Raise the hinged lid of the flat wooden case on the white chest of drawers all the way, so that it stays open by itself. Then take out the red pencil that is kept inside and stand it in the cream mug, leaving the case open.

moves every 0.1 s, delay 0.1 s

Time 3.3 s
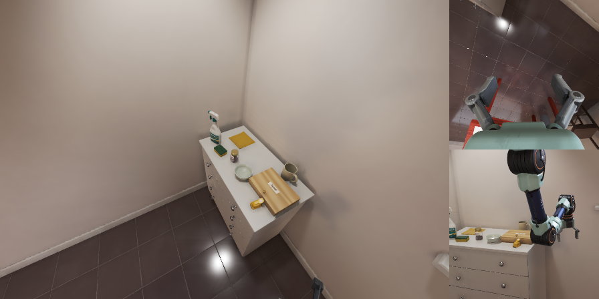C546 R556680231507600502583495445096e482648210

hold
R502494509500494498500
R505486522500485495500
R508476538499475491500
R511469549498466488500
R512466555496463487500
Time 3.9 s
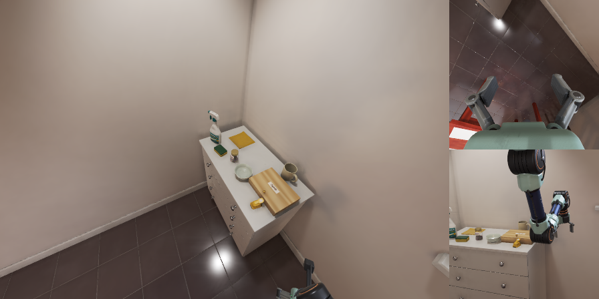C546 R558672243516599503594486470096e484647213

R512465556495463486500
R512464556494463486500
R512464556492463485500
R513464556491464485500
R512465556490465484500
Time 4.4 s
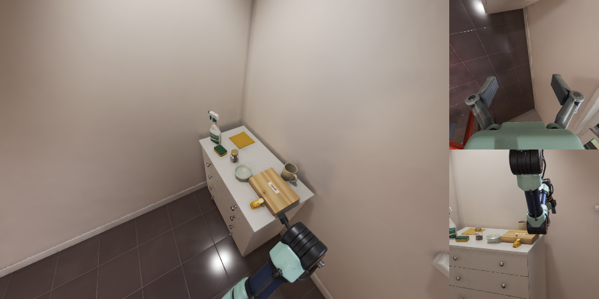C546 R565653273537593509584463538096e491641227

R512463557488465483500
R511464556486466483500
R512464556485467482500
R512464556485468481500
R512463556483468481500
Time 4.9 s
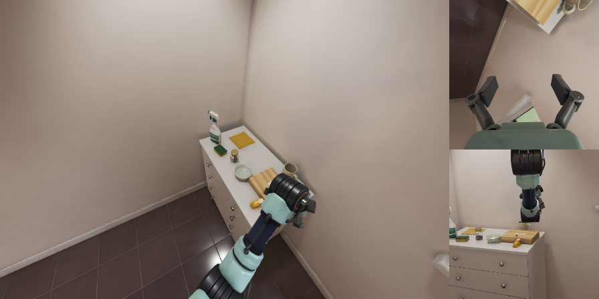C546 R572634303556581516530462588096e496630244

R512464554482470481500
R512466552483473481500
R510471545485477483500
R507478534488483487500
R505484524491488490500
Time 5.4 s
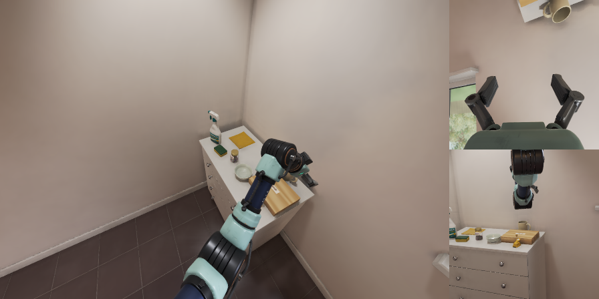C546 R577617330570568523476492597096e498615260

R503491513495493494500
R502497504
hold
hold
hold
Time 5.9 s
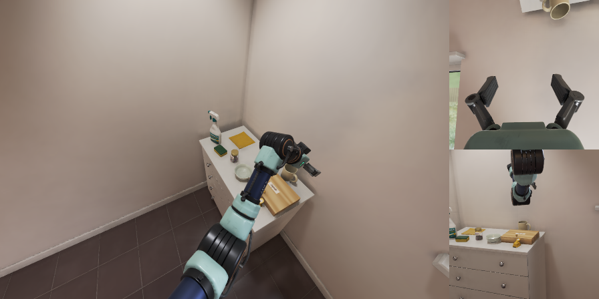C546 R579613335572564525467500594096e498610264

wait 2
B500504498
B499512494
B499520489
B499527486
B498535482
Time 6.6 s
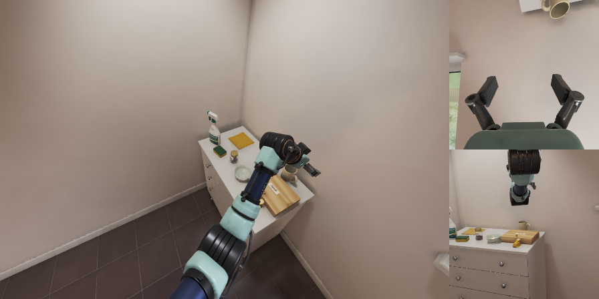C546 R579613335572564525467500594096e498610264

B498542478
B498548475
B498553472
B498559469
R500500501 B498564466
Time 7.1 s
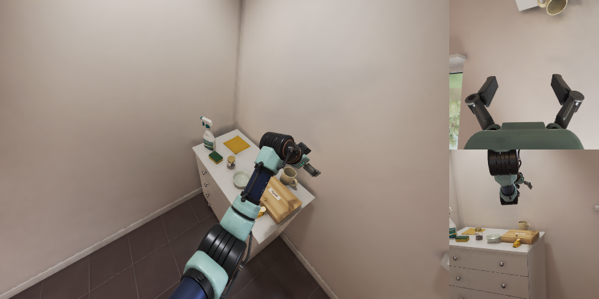C546 R579613335572564525467500594096e498610264

B498566465
B498570463
B498572462
B498573462
B498572463
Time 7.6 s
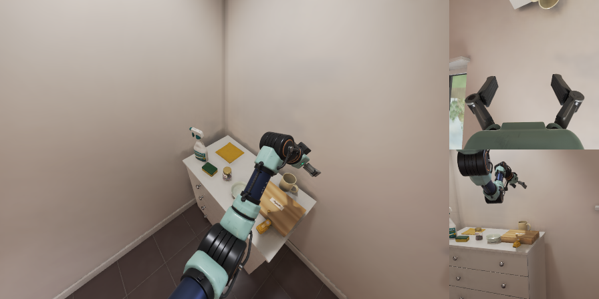C546 R579613335572564525467500594096e498610264

B498573461
B498572462
B498569464
B498566465
B498562467
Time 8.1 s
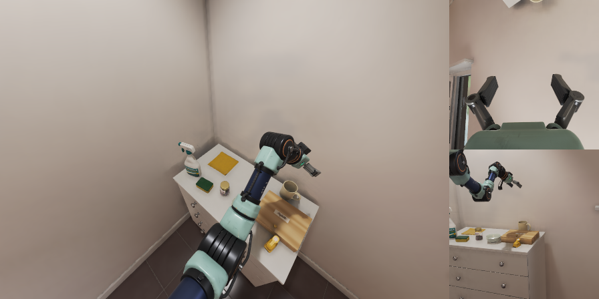C546 R579613335572564525467500594096e498610264

B498557470
B498551473
B498546476
B498539479
B498532483
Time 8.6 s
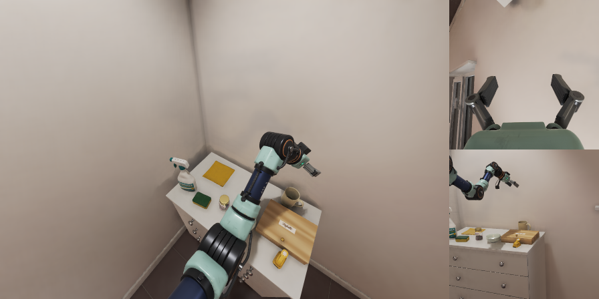C546 R579613335572564525467500594096e498610264

B498524487
B499517491
B500509495
hold
hold
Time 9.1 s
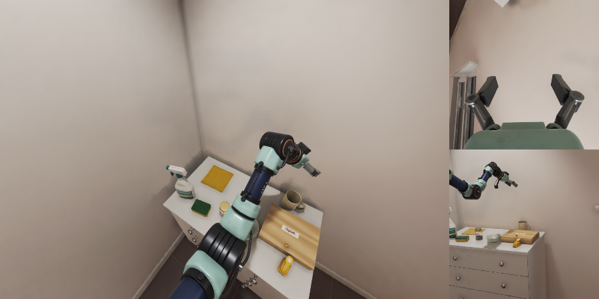C546 R579613335572564525467500595096e498610264

hold
hold
hold
R500502500
R500507500e500507500
R500512500e500513500
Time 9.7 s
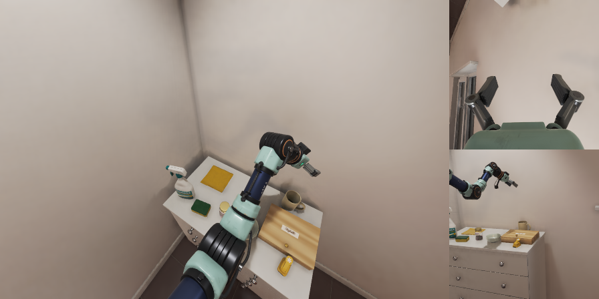C546 R579614335572564525467500595096e498610264

R500516500e500517500
R500520500e500520500
R500524500e499523499
R500526500e499524499
R500525500e499523499
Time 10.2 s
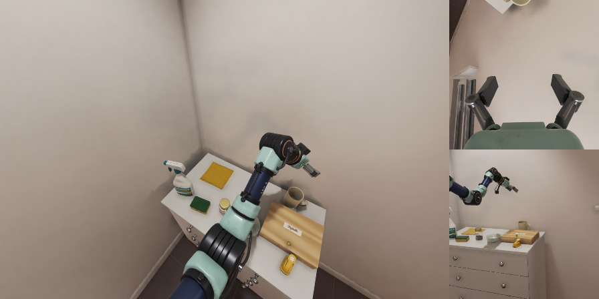C546 R579614335572564525467500595096e498609264

R500523500e500522499
R500520500e500520500
R500519500e500520500
R500520500e500520500
R500520500e500520500
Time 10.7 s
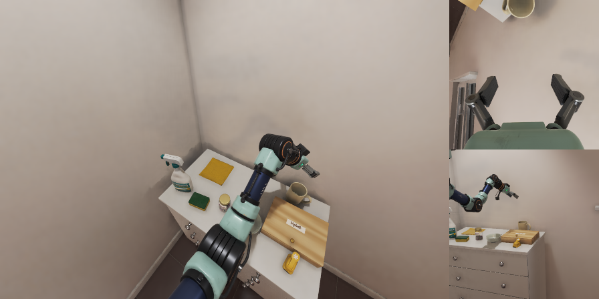C546 R579615335572564525467500595096e498610263

R500520500e500520500
R500520500e500521500
R500521500e500521500
R500522500e500522500
R500522500e500522500
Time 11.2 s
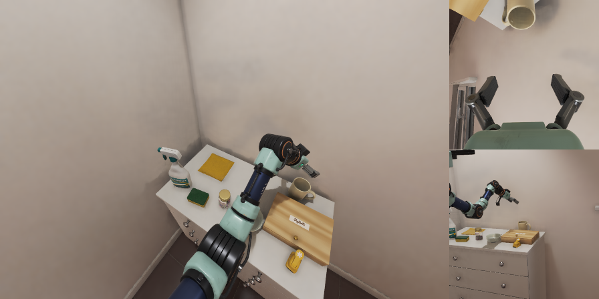C546 R579615335572564525467500595096e498610263

R500521500e500522500
R500522500e500522500
R500521500e500521500
R500521500e500521500
R500519500e500520500
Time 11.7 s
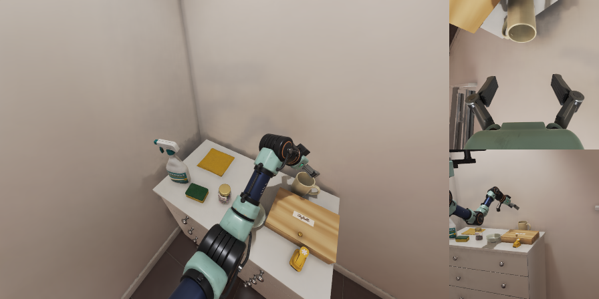C546 R579615335572564525467500595096e498610263

R500520500e500520500
R500520500e500520500
R500520500e500520500
R500519500e500520500
R500519500e500520500
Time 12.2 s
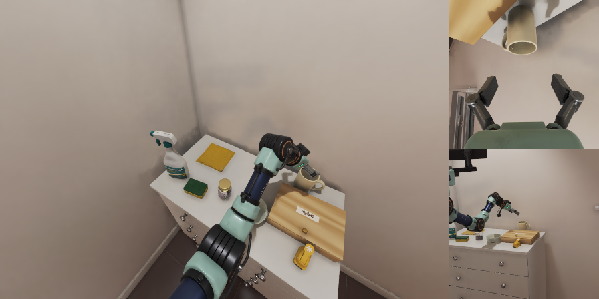C546 R579615335572564525467500595096e498610263

R500515500e501518501
R500510500e501513501
R500506500e500507501
hold
hold
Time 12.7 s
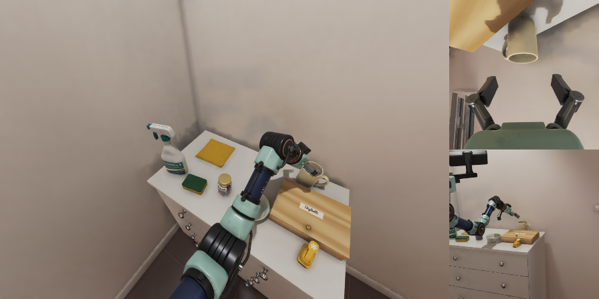C546 R579613335572564525467500595096e498610264

R506512502500501501500
R512525504499502502500
R516531504499503503500
R518532505499503503500
R518529505499502502500
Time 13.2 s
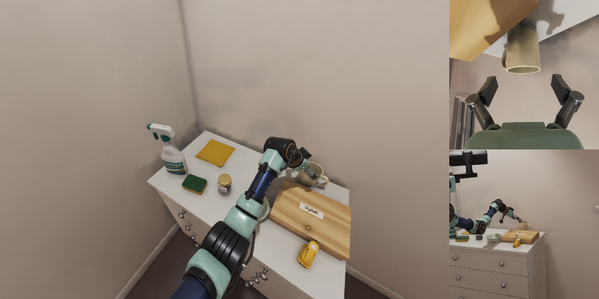C546 R584624336571567522471500596096e500608264

R517523505
R513516504
R509511503
R505505501
hold
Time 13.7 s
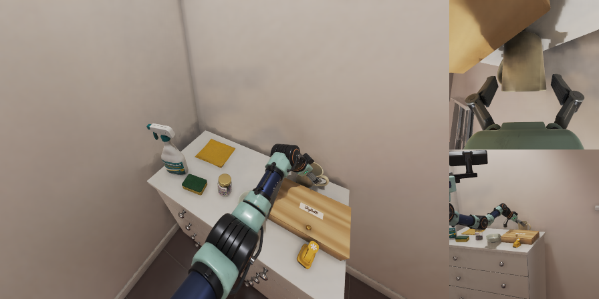C546 R591633339570568520472500596096e504600266

R500500500
hold
R500500501500500500473
R500500500
hold
hold
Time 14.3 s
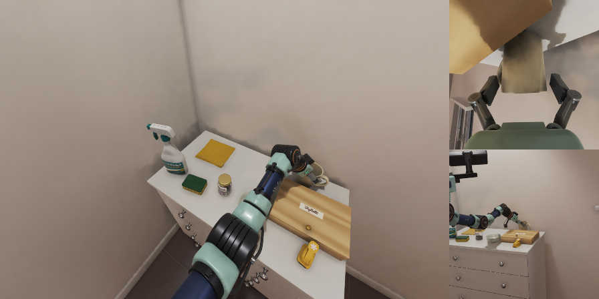C546 R591633339570568520472500596088e504600266

hold
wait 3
R499498501
R498495503
R493493508
R488493513
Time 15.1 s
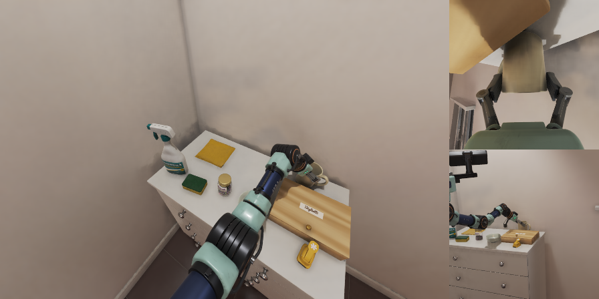C546 R591633339570568520472500596078e504600266

R484497516
R485502516
R490504511
R496504505
R499503501
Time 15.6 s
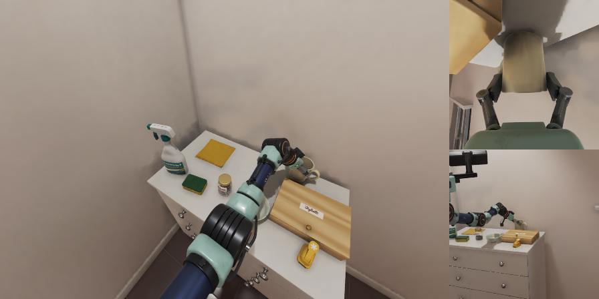C546 R584632346570568520472500596078e501596270

hold
hold
R500500500500500500518
hold
hold
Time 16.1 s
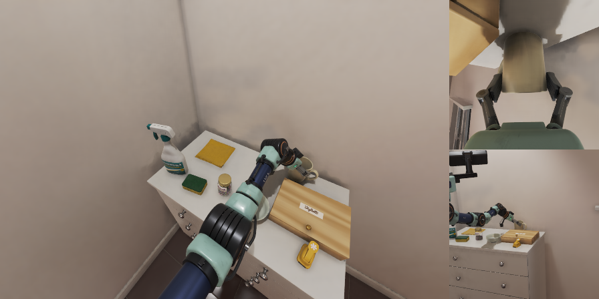C546 R584633346570568520472500596078e501596270

R500501500
hold
hold
R493494498500499500500
R480484493500497500500
